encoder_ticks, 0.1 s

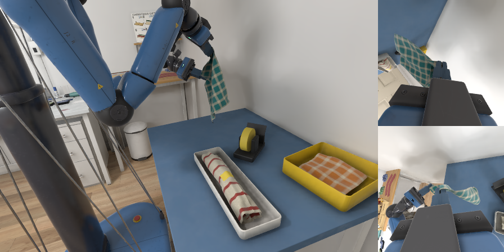R joints -19 12 132 20 -94 18, 515 18 344, 56 56 -62, 36 -83 -43, 2. L joints 16 -6 116 55 -67 76, 543 170 225, 73 -58 -36, 62 35 70, 2. Torso joints 712. Base. Camera 275 -685 397, 18 89 -42, 97 -24 -10
1827,2184,3545,2274,976,2251,2,2226,1983,3365,2677,1285,2908,2,712,0,0,2048

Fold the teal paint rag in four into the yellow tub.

1827,2183,3545,2275,976,2252,0,2226,1983,3365,2677,1285,2907,0,712,0,0,2048
